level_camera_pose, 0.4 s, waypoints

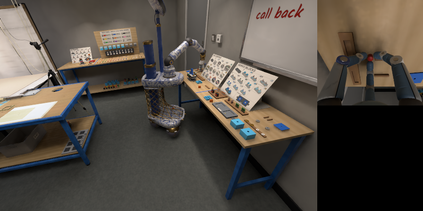R 560 652 1905, 0 100 2, -93 -1 36, 19, tips 0 -17 147, 16 9 147, -15 8 147. Base. Camera 1392, -5 53 85, 100 9 0
R640663726500600502407499536019t500500500i500500500m500500500 B500500500

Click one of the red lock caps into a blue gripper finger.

R640663726500600502407499536000t500507500i494497500m507496500
